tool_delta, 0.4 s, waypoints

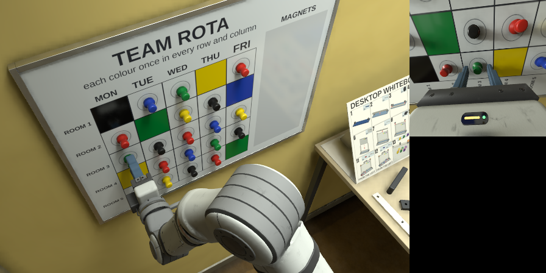R -203 734 505, -46 0 89, 0 100 0, 42. Camera 1880, -3 78 63, 100 4 0

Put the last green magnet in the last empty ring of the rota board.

R471499415500500500500
